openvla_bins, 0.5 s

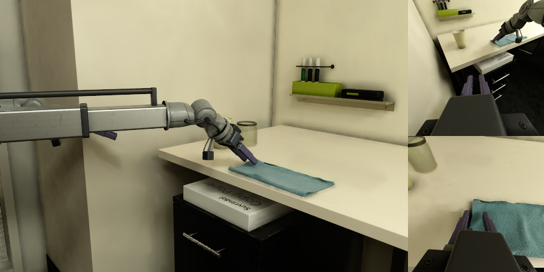R 137 71 1068, 59 55 59, 62 17 -77, 32. L -291 -1 1111, 89 35 29, 23 21 -95, 14. Camera 1068, 0 -98 -22

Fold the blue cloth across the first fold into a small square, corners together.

128 134 129 122 126 135 93 128 128 128 128 128 128 44
